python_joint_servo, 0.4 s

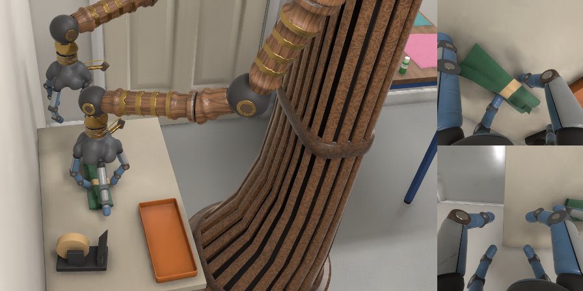R joints 58 31 -90 80 32 -81 -23, 614 -254 88, 0 0 -100, 65 76 0, 99, tips 0 -59 179, 58 0 179, 0 59 179, -59 0 179. L joints -34 12 9 67 -5 -81 28, 554 15 21, -1 7 -100, -100 -4 0, 54, tips 0 37 179, 141 0 162, 0 -37 179, -146 0 157. Torso joints 632. Base. Camera 613 1172 1213, -25 -70 -67, -96 25 10
right.servo_j([1.004, 0.548, -1.564, 1.395, 0.552, -1.420, -0.400])
right.gripper.move(0.099)
right.move_thumb(0.000, -0.059, 0.179)
right.move_index(0.058, 0.000, 0.179)
right.move_middle(0.000, 0.059, 0.179)
right.move_ring(-0.059, 0.000, 0.179)
left.servo_j([-0.594, 0.211, 0.154, 1.177, -0.092, -1.418, 0.495])
left.gripper.move(0.054)
left.move_thumb(0.000, 0.037, 0.179)
left.move_index(0.141, 0.000, 0.162)
left.move_middle(0.000, -0.037, 0.179)
left.move_ring(-0.146, 0.000, 0.157)
torso.move(0.632)
base.move(0.000, 0.000, 0.000)

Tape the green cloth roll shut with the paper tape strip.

right.move_index(0.059, 0.000, 0.179)
right.move_middle(0.000, 0.060, 0.179)
left.servo_j([-0.594, 0.210, 0.154, 1.178, -0.091, -1.417, 0.495])
left.gripper.move(0.055)
left.move_index(0.142, 0.000, 0.160)
